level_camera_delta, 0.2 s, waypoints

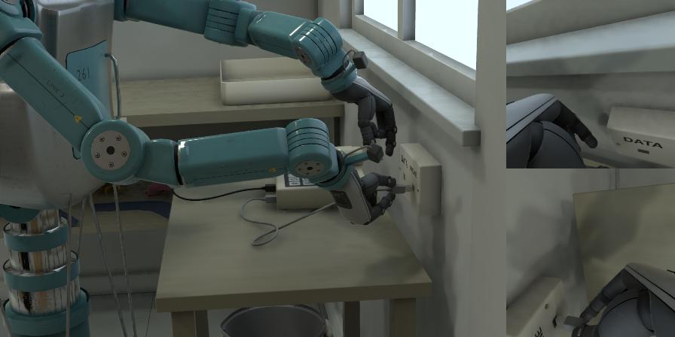R 205 407 1270, 69 3 72, -6 100 1, 2, tips 16 35 125, 16 58 127, 7 45 65. L 212 368 1393, 14 94 -32, -70 -14 -70, 16, tips 15 -25 124, 15 -68 126, 6 -44 74. Base. Camera 511, -1 27 96, 100 4 0

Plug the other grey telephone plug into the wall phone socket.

R505500500500500500499t501510497i501490497m500500500 L500500500500500500499t500500500i499500499m500500500 B500500500
